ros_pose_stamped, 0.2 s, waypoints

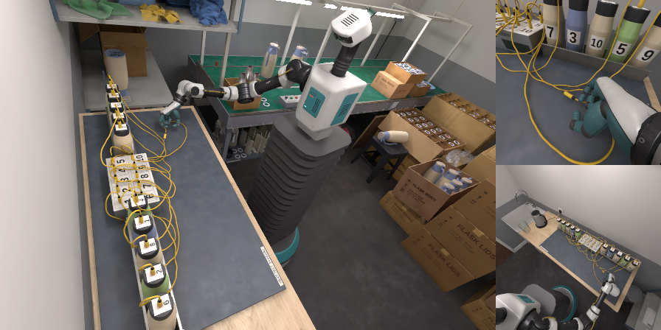R 535 -429 43, 9 47 -88, 98 -20 0, 10, tips 18 29 107, 18 65 108, 6 43 74, -10 40 67, -21 39 60. Base. Camera 963 549 870, -54 -49 -68, -79 57 21
pose: {position: {x: 0.5348, y: -0.4289, z: 0.0426}, orientation: {x: -0.749, y: -0.614, z: -0.193, w: 0.158}}
gripper: {position: 0.0099}
thumb: {thumb_x: 0.0175, thumb_y: 0.0292, thumb_z: 0.1065}
index: {index_x: 0.0175, index_y: 0.0648, index_z: 0.1076}
middle: {middle_x: 0.0061, middle_y: 0.0434, middle_z: 0.0742}
ring: {ring_x: -0.0097, ring_y: 0.0403, ring_z: 0.0665}
little: {little_x: -0.0210, little_y: 0.0389, little_z: 0.0596}
base: {forward: 0.0000, left: 0.0000, turn_left: 0.000}

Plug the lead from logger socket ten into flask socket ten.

pose: {position: {x: 0.5243, y: -0.4080, z: 0.0569}, orientation: {x: -0.742, y: -0.622, z: -0.191, w: 0.161}}
gripper: {position: 0.0101}
index: {index_x: 0.0172, index_y: 0.0649, index_z: 0.1072}
middle: {middle_x: 0.0060, middle_y: 0.0436, middle_z: 0.0746}
ring: {ring_x: -0.0099, ring_y: 0.0403, ring_z: 0.0666}
little: {little_x: -0.0207, little_y: 0.0388, little_z: 0.0597}
